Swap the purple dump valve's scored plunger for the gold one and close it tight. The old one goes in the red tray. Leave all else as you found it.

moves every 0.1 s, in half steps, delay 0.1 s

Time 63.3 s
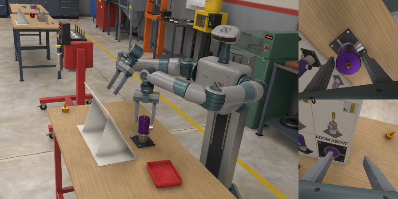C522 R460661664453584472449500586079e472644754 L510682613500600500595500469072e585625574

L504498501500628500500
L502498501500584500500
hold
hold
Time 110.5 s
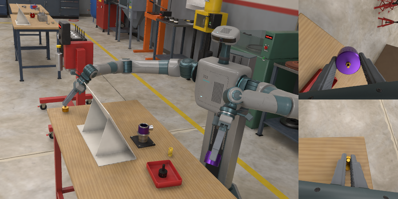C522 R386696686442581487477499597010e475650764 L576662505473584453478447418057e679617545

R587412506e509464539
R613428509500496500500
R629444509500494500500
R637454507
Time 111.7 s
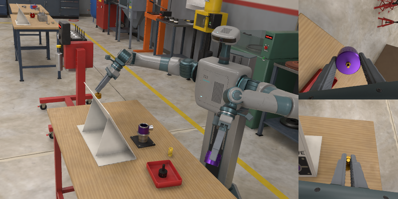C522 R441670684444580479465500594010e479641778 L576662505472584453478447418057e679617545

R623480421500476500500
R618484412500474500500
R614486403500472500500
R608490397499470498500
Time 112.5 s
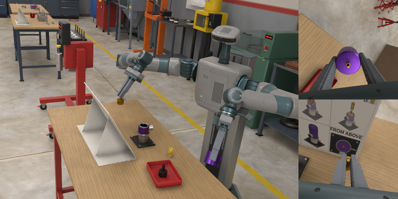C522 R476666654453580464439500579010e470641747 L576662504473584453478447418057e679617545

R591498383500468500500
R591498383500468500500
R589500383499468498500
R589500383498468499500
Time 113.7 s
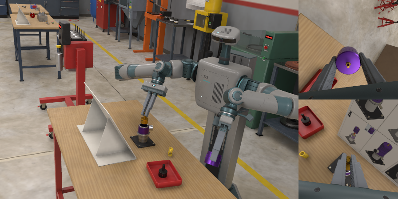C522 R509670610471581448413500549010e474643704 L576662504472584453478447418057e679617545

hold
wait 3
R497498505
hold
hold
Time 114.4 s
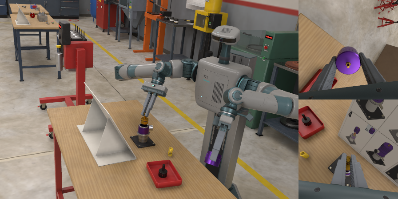C522 R509671610471580448413500549010e474643704 L576662504472584453478447418057e679617545

hold
hold
R501506504
R500514506
R500522506
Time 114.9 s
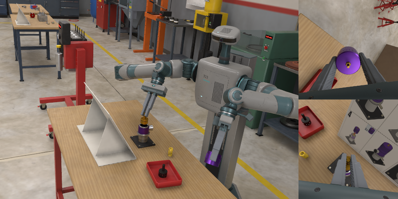C522 R509671611471580448413500549010e474644705 L576662504472584453478447418057e679617545

R499526504
R501530504
R502534501
R501538504
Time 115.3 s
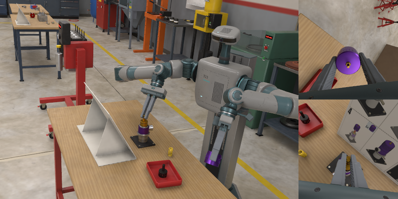C522 R509675611471580448413500549010e474647706 L576662504472584453478447418057e679617545

R501538504
R501530504
R501522504
hold
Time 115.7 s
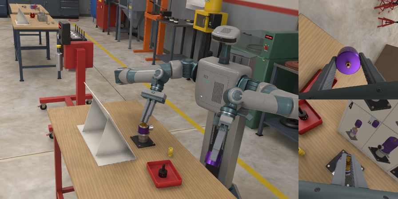C522 R509682611471580448413500549010e474651707 L576662504472584453478447418057e679617545

hold
hold
R501502502502500499529
hold
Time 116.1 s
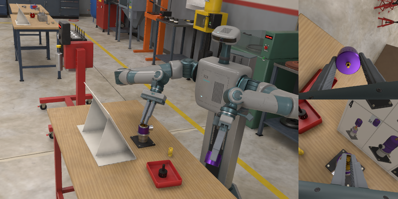C522 R509682611471580448413500549012e474651707 L576662504472584453478447418057e679617545

hold
hold
R501494504
R501474504
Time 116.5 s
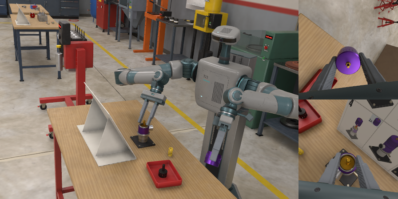C522 R509683611471581449413500549039e474651706 L576662504472584453478447418057e679617545

R504452501498498501520
R524436483500494500500
R547436462500488500500
R574454439502484499500
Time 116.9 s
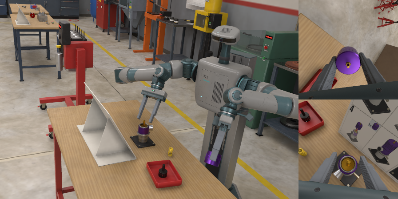C522 R511675609473581448411500546059e475647702 L576662504472584453478447418057e679617545

R593478424502478499500e536478400
R601504417502476499500
R603524417502474499500
R597550425502476499500
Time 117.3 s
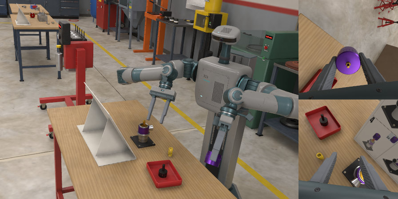C522 R526674596479582446406499535059e481644686 L576662504472584453478447418057e679616545

R587570432499478498500
R577586441499480498500
R568592447499484498500
R557580459500488500500
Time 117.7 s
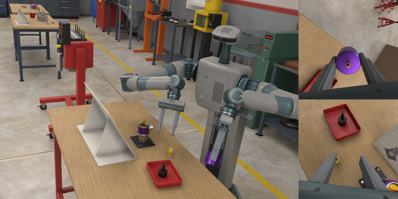C522 R539686585486582445403500525059e487652676 L576662504472584453478447418057e679616545

R545562468500490500500
R528536482
hold
hold
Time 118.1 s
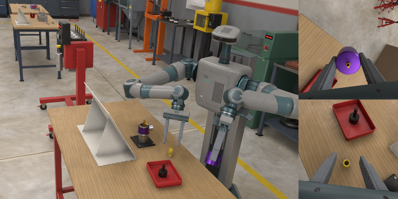C522 R545694581488583445402500521059e491658672 L576662504472584453478447418057e679616545

hold
hold
R499512502500500500484
R499528504
R499546504
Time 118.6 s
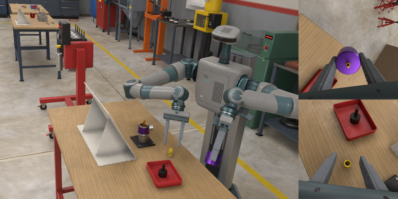C522 R545695581488583445402500520043e491659673 L576662504472584453478447418057e679616545

R499554504
R499552504
R499542502e499526511
R499526502e498514507
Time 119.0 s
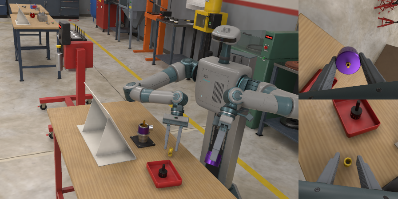C522 R545703581488583445402500520043e491664675 L576662504472584453478447418057e679616545

hold
hold
R501498504500500500460
R501498504500500500460
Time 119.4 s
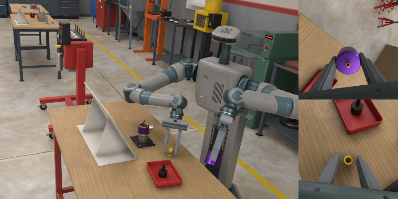C522 R545706581488582445402500520042e491665675 L576662504472584453478447418057e679617545

R501498504500500500471
hold
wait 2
R501472502
R499444502
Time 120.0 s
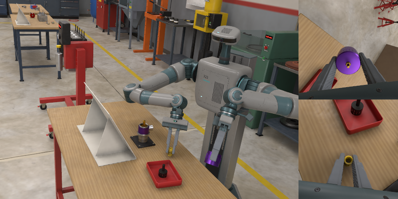C522 R545706581488583445402500520019e491665675 L576662504472584453478447418057e679617545

R489408512498502501500
R475388522500506500500
R457378537500512500500
R441380550500514500500
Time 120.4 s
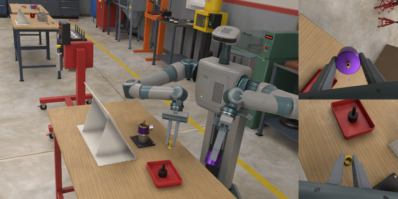C522 R542690583487582445403500523019e489655675 L576662504472584453478447418057e679617545

R430386561500518500500e463426544
R422396568500520500500e458428558
R412412577500522500500e459442568
R401432584500526500500e457460581
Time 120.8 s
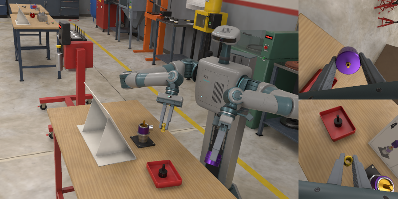C522 R530673593481582446405500533019e482644683 L576662504472584453478447418057e679616545

R395458592500526500500e458476593
R395480592500526500500
R412500579500522500500
R434512560500516500500
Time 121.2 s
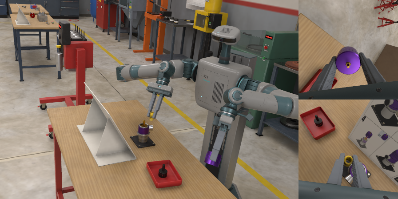C522 R514669606475582449411500545019e475642698 L576662504472584453478447418057e679617545

R460516536
R480510518
R494504508502502501500
hold
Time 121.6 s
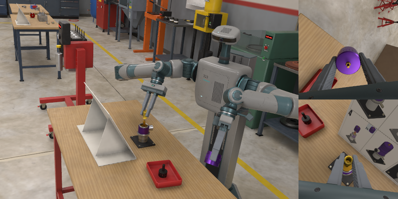C522 R509671611473582450413500549019e474643704 L576662504472584453478447418057e679617545

hold
hold
R501504502
R501512502
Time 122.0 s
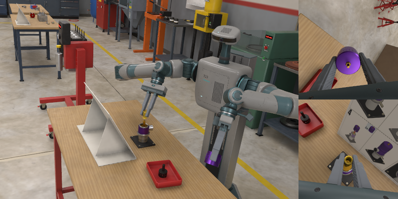C522 R509671611472583451413499549019e474643703 L576662504472584453478447418057e679617545

R501520502
R499524504
R499528504
R499532504498500501500
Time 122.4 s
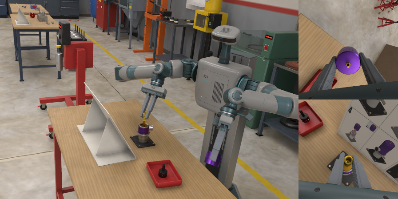C522 R509675611472583451413499549019e474645704 L576662504472584453478447418057e679617545

R501538502
R501540502
R501534502
R501524504
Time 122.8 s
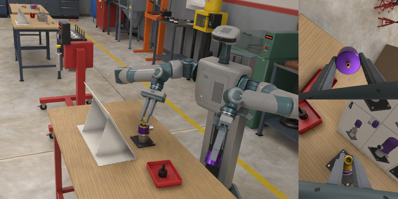C522 R509681611472582451413499549019e474650705 L576662504472584453478447418057e679617545

hold
R501504504
hold
hold
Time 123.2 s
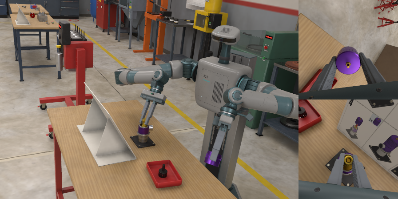C522 R509682611472582450413499549019e474651705 L576662504472584453478447418057e679617545

hold
hold
R501500502500500500530
hold
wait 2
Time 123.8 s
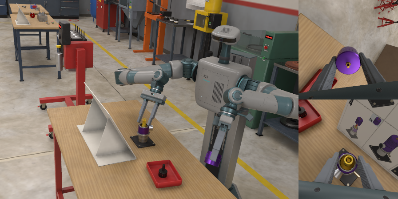C522 R509683611472582451413499549049e474651705 L576662504472584453478447418057e679617545

R499482502 L494496514502502499500
R499458502 L479498537503508495500
R494430514499502498530 L461498567506514492500
R486410537501508498500 L444500595509522487500
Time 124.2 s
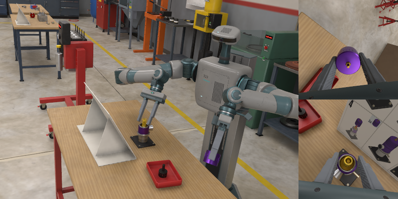C522 R509678611472582451413499549070e474648705 L574663508472585455475449418057e677616544

R474416570503514495500e484424546 L433498615512526484500e451490495
R459440603507522494500e479422581 L425498625513530482500e409472501
R449466627509528493500e478440606 L423500630513530480500e397470504
R444482641509530493500e483448623 L421498631513532480500e392468508
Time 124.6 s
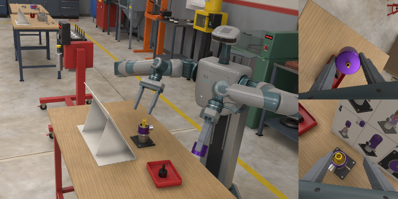C522 R503667624469584456418500557079e471637715 L563663526474590465458457420057e664612544

R442486646509532493500e490454634 L423500632513530480500e391476510
R442488647508532491500e495462637 L425500630515532481500e390476517
R444488647510532491500e503476634 L425500630515530481500
R445490644510532491500e509486633 L427500629515532481500
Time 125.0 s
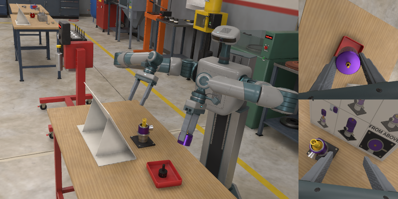C522 R494666646466587464429501571079e470631737 L550663546480595476441469426057e647608546

R452490630509530493500e512494615 L425500630513530482500
R460492607507524494500 L427500629513532482500
R473494574505516496500 L427500629514530484500
R485494542 L428500627514530484500
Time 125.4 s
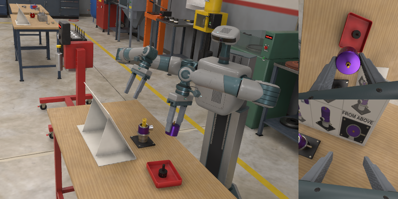C522 R486665665465589472440501580079e472630754 L538663567487598486426481435057e628605552

R497496518 L428500627514530484500
R502496506502502499500 L427498625514530484500
L427502625514530484500
L429506624511526487500
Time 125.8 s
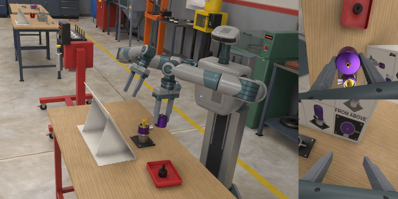C522 R485664667465590474441500581079e472630756 L526664586495600496415493447057e609605561

L429516622509520489500
R504498499 L430524620
L438528605503506497500
L449526585
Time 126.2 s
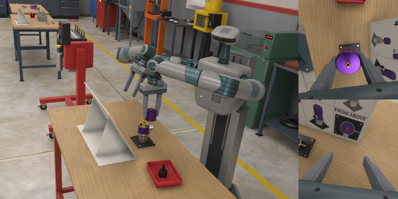C522 R485664667465590474441500581079e472630755 L514667605500600500411500455057e592607572

L466520557
L482510532
hold
hold
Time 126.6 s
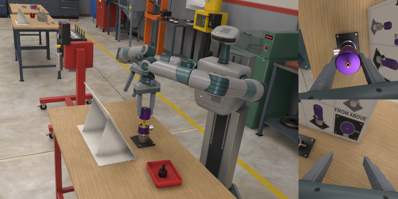C522 R485664667465590474441500581079e472630755 L509670613500600500411500455057e587608577

hold
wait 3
R504498499 L506498498
R506498498 L507498496
hold
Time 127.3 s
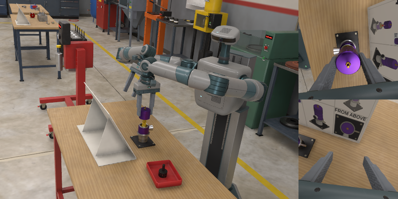C522 R485664667465590474441500581079e472630755 L509670612500600500411500455057e587608577

hold
hold
hold
L503518503
L503538503
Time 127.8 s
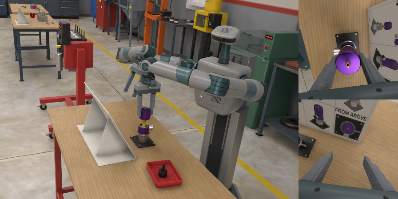C522 R486664667465590474441500581079e472630755 L510670612500600500411500455057e587609577

L504552505
L504554505
L503546503
L502536501500508500500
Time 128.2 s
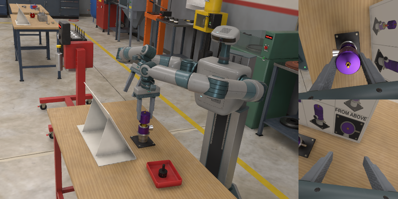C522 R486664667465590474441500581079e472630755 L510678613500600500411500455057e587613576

L502522501500546500500
L504512501500592500500
L502502501501628502500
L502502501501646502500
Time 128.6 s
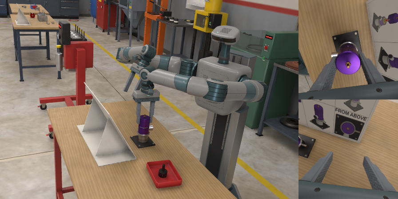C522 R486664667465590474441500581079e472630755 L510681613500600500402500481057e586616575

L502502501501652502500
L502502501501654502500
L502502501501654502500
L502502501501654502500
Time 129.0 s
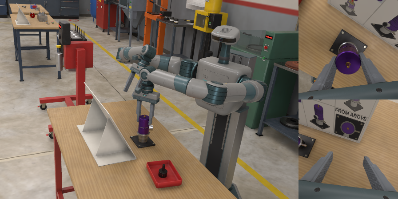C522 R486664667465590474441500581079e472630755 L510682613500600500419500559057e586619575

L502502501501654502500
L501502502501654502500
L501502502501654502500
L501502502501654502500
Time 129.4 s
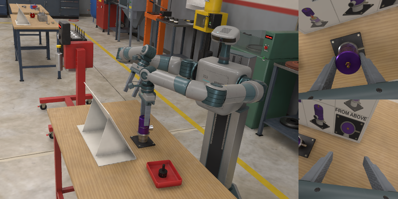C522 R486664667465590474441500581079e472630755 L510682613500600500489500599057e585621574

L501502502501656502500
L501502502500656500500
L501502502500654500500
L501502502500654500500
